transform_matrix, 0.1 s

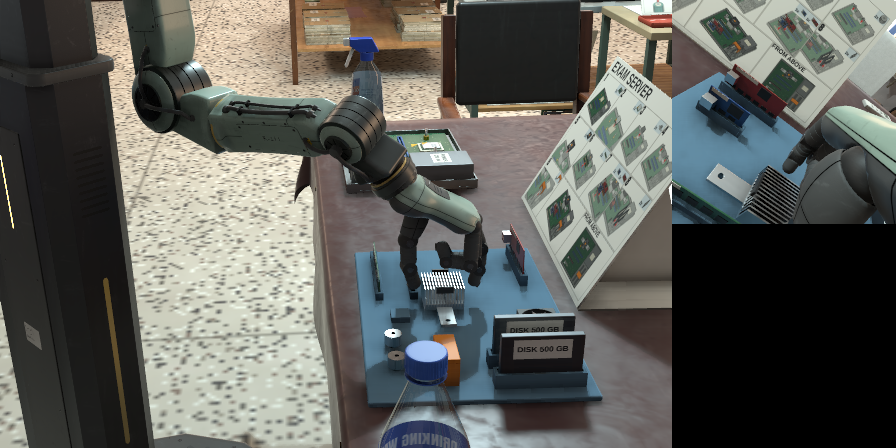R 233 -448 818, 2 -2 -100, 72 -69 2, 43, tips 20 13 149, 20 98 150, 8 52 90, -13 48 80. Base. Camera -669 -1157 1398, 64 66 -40, 71 -70 -2
matrix: 0.689 0.724 0.016 0.233 0.724 -0.689 -0.016 -0.448 0.000 0.023 -1.000 0.818; gripper: 0.043; thumb: 0.020 0.013 0.149; index: 0.020 0.098 0.150; middle: 0.008 0.052 0.090; ring: -0.013 0.048 0.080
base: 0.000 0.000 0.000

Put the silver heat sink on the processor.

matrix: 0.690 0.724 0.017 0.233 0.724 -0.690 -0.017 -0.448 -0.001 0.024 -1.000 0.809; gripper: 0.037; thumb: 0.020 0.017 0.149; index: 0.020 0.093 0.150; ring: -0.013 0.048 0.081
